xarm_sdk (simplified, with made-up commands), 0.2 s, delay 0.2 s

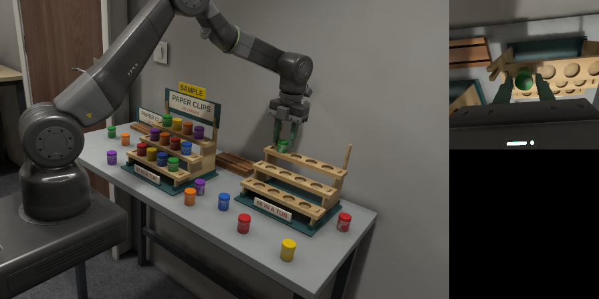R 641 -253 989, 0 0 -100, 2 -100 0, 42. Base. Camera -256 -732 1358, 73 57 -38, 64 -76 9
arm.set_servo_cartesian([641.0, -252.8, 989.4, -179.9, -0.1, 1.1])
arm.set_gripper_position(323)
base.move(0.0, 0.0, 0.0)

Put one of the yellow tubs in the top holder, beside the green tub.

arm.set_servo_cartesian([638.5, -254.1, 1018.5, -179.9, -0.1, 1.1])
arm.set_gripper_position(308)
